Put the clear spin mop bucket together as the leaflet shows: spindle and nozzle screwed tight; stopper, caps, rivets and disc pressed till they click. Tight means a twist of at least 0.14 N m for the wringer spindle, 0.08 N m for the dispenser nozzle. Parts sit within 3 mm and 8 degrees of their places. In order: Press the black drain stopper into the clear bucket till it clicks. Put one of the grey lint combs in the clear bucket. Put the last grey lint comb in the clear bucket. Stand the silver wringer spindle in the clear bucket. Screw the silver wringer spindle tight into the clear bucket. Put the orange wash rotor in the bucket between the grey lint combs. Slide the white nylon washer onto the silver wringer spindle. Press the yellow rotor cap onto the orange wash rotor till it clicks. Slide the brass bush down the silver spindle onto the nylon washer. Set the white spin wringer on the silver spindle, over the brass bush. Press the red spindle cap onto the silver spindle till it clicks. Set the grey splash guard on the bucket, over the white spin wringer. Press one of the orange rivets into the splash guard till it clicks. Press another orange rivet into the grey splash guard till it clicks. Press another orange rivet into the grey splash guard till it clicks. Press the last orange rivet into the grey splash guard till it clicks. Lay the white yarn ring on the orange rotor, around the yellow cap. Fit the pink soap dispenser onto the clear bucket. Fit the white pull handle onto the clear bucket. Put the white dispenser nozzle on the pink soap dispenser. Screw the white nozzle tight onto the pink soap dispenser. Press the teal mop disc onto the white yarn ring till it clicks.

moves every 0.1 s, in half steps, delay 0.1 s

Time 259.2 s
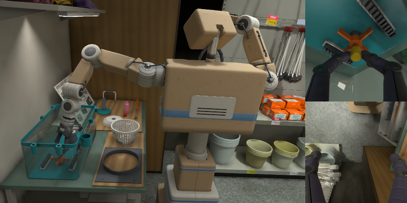C522 R600560592500600500400500495126t500426646i500574647e624504537 L406661469478595476574500433015t500515645i500484646e436553519

L501508498
L501508498
L503508497
L501508498
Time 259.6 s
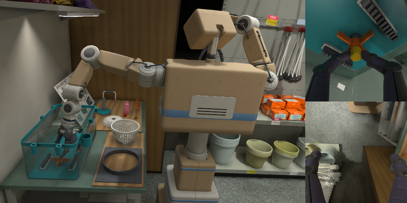C522 R600560592500600500400500495126t500426646i500574647e624504537 L406664469478595476574500433015t500516645i500484646e436554518

L503508500
L503502500
L501496498
hold
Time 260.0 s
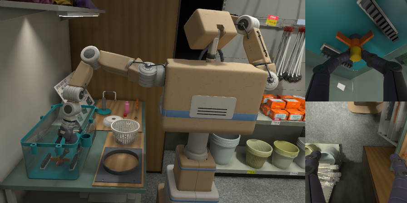C522 R600560592500600500400500495126t500426646i500574647e623504537 L406665469478594475574500433015t500515645i500484646e435555518

L503496500
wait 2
Lt500487495i500518493
Lt500495498i500508497
Lt500501500i500499500
Lt500503500i500497500
Lt500504500i500496500
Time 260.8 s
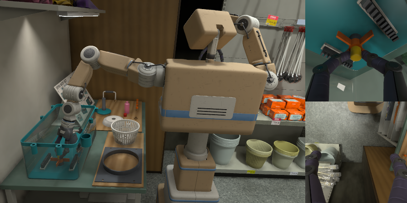C522 R600560592500600500400500495126t500426646i500574647e624504537 L406664469478595476574500433017t500517646i500483646e436555518

Lt500514500i500487500
hold
Lt500509500
hold
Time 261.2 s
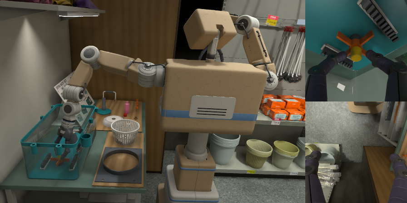C522 R600560592500600500400500495126t500426646i500574647e624504537 L406664469478595476574500433039t500529646i500473646e436555518

hold
L501496498
L501472498
L503442500500502500500
L505420512501510498500
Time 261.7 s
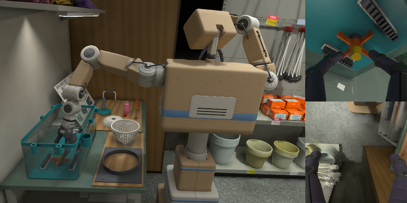C522 R599560592500600500400500495126t500426646i500574647e624504537 L406663469478595476574500433045t500531646i500469646e436554519

L507412532503518497500
L508416556504524495500
L512430577505526494500
L514442590505526494500
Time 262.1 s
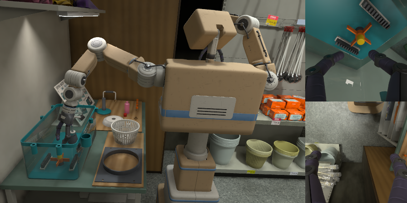C522 R600560592500600500400500495126t500426646i500574647e624504537 L407646476477595479566500425045t500531646i500469646e442544528

L515452595505528494500
L515456598505528494500
L514458597504526493500
L515458598504526493500
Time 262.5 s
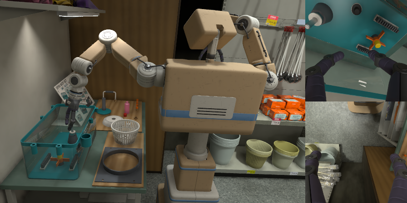C522 R600560592500600500400500495126t500426646i500574647e624504537 L409636496478597487550500413046t500531646i500469646e454535539

L514458600504528493500
L514458600504528493500
L514458597504526493500
L513458594502526494500
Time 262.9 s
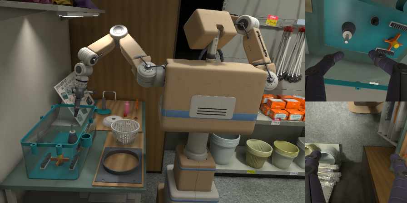C522 R600560592500600500400500495126t500426646i500574647e624504537 L411628515480598492534499406046t500531646i500469646e466529546

L514458597502526494500
L514460597502526494500
L514460597504526493500
L516468601502526491500
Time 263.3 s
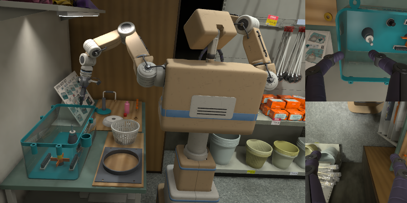C522 R600560592500600500400500495126t500426646i500574647e624504537 L414619539484599497514499401046t500531646i500469646e475525549

L516480601501526493500
L513516585501526493500
L509556567502528494500
L505586538502528494500
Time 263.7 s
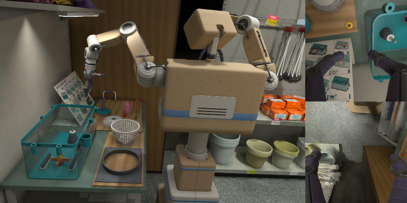C522 R600560592500600500400500495126t500426646i500574647e624504537 L417617559490599499494499400046t500531646i500469646e476526550

L503600515501526493500
L502606501499526494500
L501606496499526494500
L502602494499526494500
